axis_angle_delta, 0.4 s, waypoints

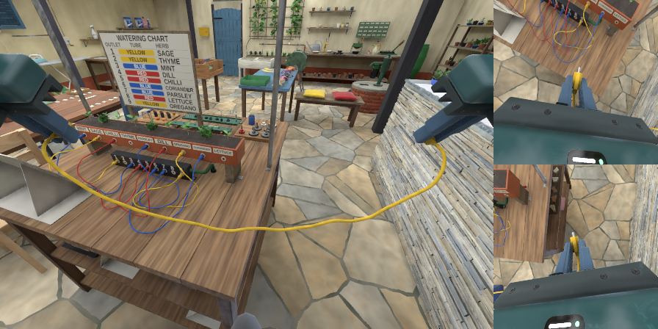R 393 -292 442, 50 0 -87, 0 -100 0, 13. L 392 288 443, 50 1 -87, 1 -100 -1, 13. Base. Head 0 35. Camera 117 -1 580, 82 0 -58, 0 -100 0

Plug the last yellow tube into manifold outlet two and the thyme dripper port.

right position: 0.0 0.0 0.0; gripper: 0.0
left position: 0.0 0.0 0.0; gripper: 0.0
base: 0.3 2.2 -0.6
